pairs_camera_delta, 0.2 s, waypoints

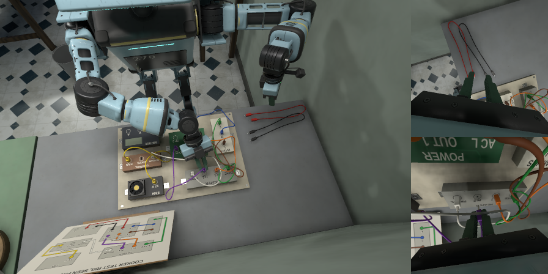R -9 120 856, 25 83 50, 91 -38 17, 11. L 262 -146 849, 25 47 85, -35 86 -37, 25. Base. Camera 932, 0 -40 -91

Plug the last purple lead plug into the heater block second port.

R: position x=-1 y=+4 z=+10 rotation rx=-0.1 ry=-0.1 rz=+0.0 grip=-11 | L: position x=+0 y=+0 z=+0 | base forward=+0 left=+0 turn_left=+0.0
